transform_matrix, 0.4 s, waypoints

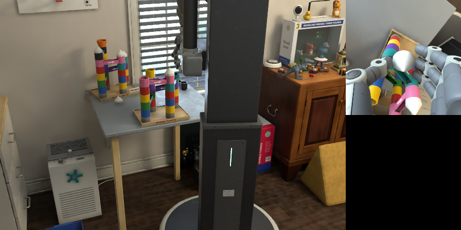R 440 157 965, -7 7 -100, -72 -70 0, 42, tips 0 -33 176, 30 30 178, 0 32 179, -30 30 178. Base. Camera -1356 247 1526, 91 -2 -42, -2 -100 -1
matrix: 0.696 -0.715 -0.066 0.440 -0.712 -0.699 0.073 0.157 -0.099 -0.004 -0.995 0.965; gripper: 0.042; thumb: 0.000 -0.033 0.176; index: 0.030 0.030 0.178; middle: 0.000 0.032 0.179; ring: -0.030 0.030 0.178
base: 0.000 0.000 0.000

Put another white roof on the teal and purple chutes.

matrix: 0.800 -0.594 -0.082 0.447 -0.591 -0.804 0.061 0.202 -0.102 0.000 -0.995 0.970; gripper: 0.027; thumb: 0.000 -0.032 0.176; index: 0.030 0.030 0.177; middle: 0.000 0.027 0.178
